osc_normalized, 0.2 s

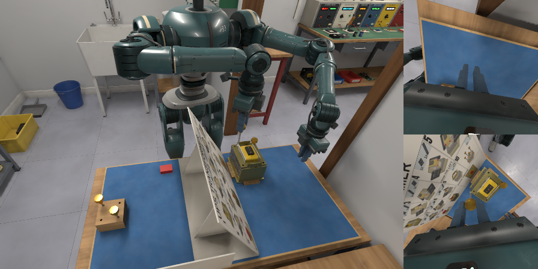R 463 -37 283, 0 0 -100, -59 81 0, 24. L 541 226 105, 0 0 -100, 97 -23 0, 13. Base. Camera 869 -382 693, -67 34 -66, 42 91 4

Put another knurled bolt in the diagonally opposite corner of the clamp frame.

[0.006, 0.096, -0.220, -0.006, 0.005, 0.221, 0.79, 0.000, 0.000, 0.000, 0.000, 0.000, 0.000, 0.76, 0.000, 0.000, 0.000]
